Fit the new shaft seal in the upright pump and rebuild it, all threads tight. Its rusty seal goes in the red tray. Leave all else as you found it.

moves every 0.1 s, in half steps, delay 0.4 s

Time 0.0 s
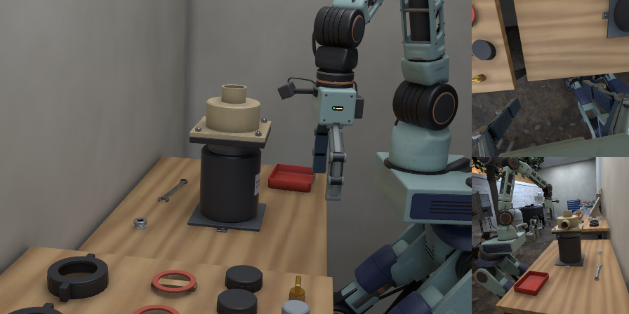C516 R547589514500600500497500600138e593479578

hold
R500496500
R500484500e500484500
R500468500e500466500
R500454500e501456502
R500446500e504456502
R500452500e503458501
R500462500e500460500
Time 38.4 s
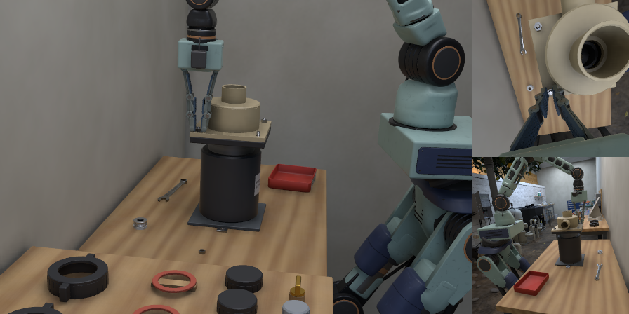C516 R485581591499600500600501505012e562468579

R503500501499398498500
R503500501499398498500
R503500501502398499500
R503500501502400499500
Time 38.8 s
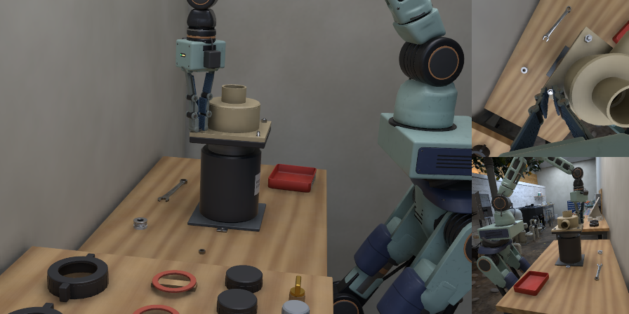C516 R485581591499600500569501573012e562467585

R503500501499400498500
R503500501499398498500
R503500501499396498500
R503500501500396500500
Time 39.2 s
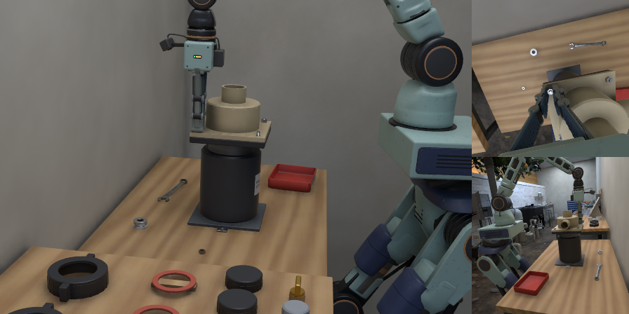C516 R485581591499600500499500600012e562466590

R503500501502400499500
R503500501502398499500
R501500502499398498500
R501500502499396498500
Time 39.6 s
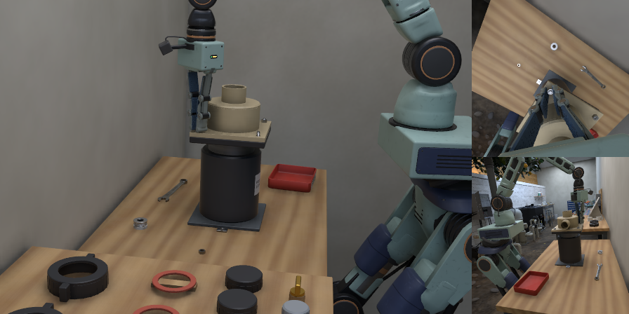C516 R485581591499600499430500571012e561466595

R501500502500398500500
R501500502500398500500
R501500502500396500500
R501500502500420500510
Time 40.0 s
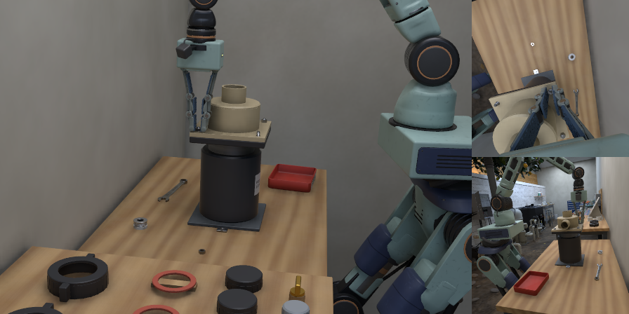C516 R485581591500600500400500503012e561467600

R501500502500462500508
hold
hold
R499500498500526500500
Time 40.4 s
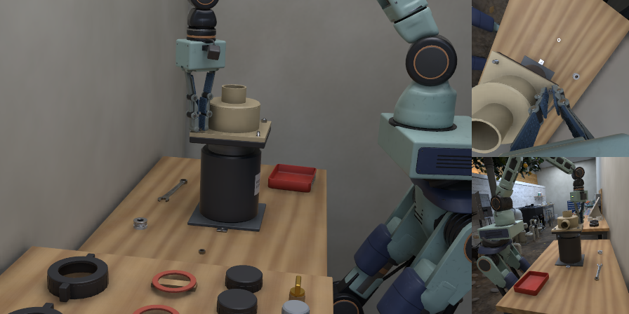C516 R485581591500600500425500434013e561468606

R499500498500568500500
R500500500500598500500
R500500500500604500500
R500500500500608500500
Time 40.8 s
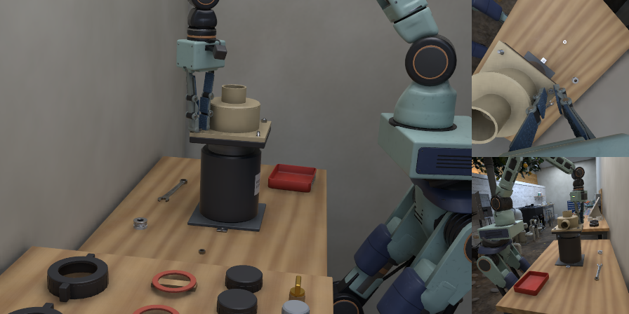C516 R486581591500600500430500428020e561468607

R499500498500608500500
R500500500500608500500
R500500500500608500500
R500500500500608500500
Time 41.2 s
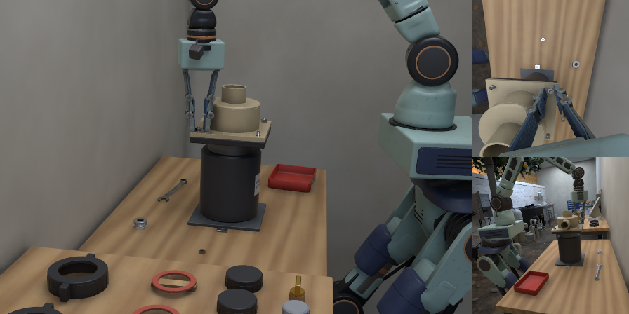C516 R486581591500600500400500491020e561467603

R500500500500608500500
R500498500500608500500
R500498500500606500500
R500500500500606500500
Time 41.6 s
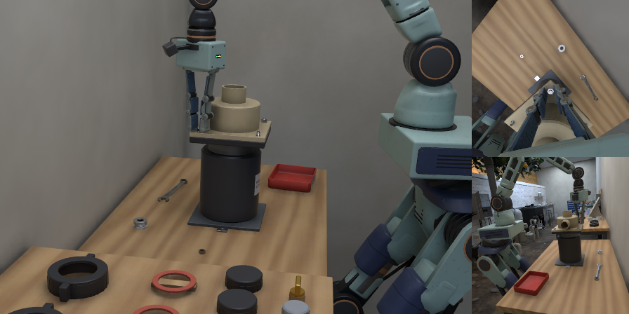C516 R485581591500600499425500566020e561466597

R501500502500608500500
R501500502500606500500
R500500500500606500500
R500502500500606500500
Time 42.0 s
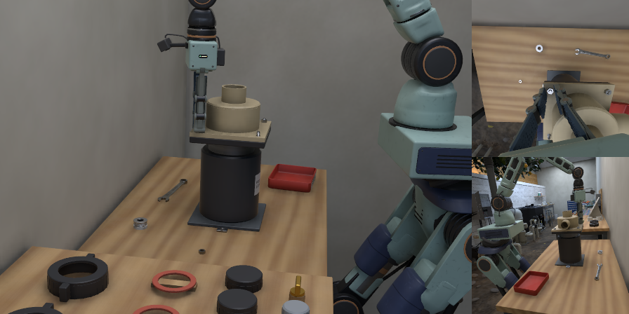C516 R485580591499600500496500600020e562466592

R500500500500608500500
R500500500500606500500
R500500500500606500500
R500500500500608500500
